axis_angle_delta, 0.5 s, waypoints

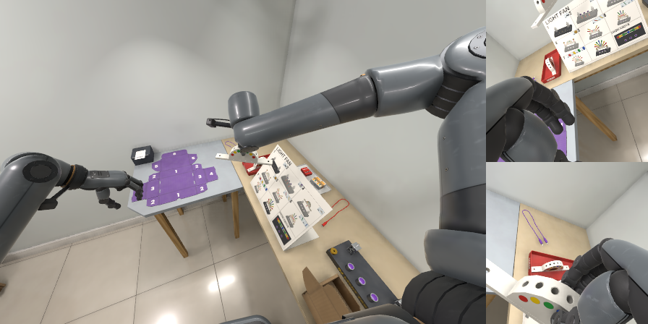R 600 -96 420, -1 -1 -100, 94 -34 -1, 19, tips 17 30 123, 25 66 124, 6 65 124, -14 43 56. L 501 304 338, -1 -1 -100, -51 86 0, 44, tips 16 -17 123, 26 -77 124, 6 -77 125, -13 -40 66. Base. Camera 136 -12 782, 73 -13 -67, -17 -99 0

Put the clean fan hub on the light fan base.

right position: -0.3 -0.3 0.1; rotation: 0.68 -0.73 0.06 0.2; gripper: 0.5; thumb: 0.6 3.7 -1.8; index: -0.2 -2.2 -0.8; middle: 0.0 -2.0 -1.0; ring: 0.0 0.0 0.0
left position: -0.1 -0.3 0.1; rotation: 0.00 -0.14 -0.99 0.5; thumb: 0.0 0.0 0.0; index: 0.0 0.0 0.0; middle: 0.0 -0.1 0.0; ring: 0.0 0.0 0.0
base: 0.0 0.0 -9.7
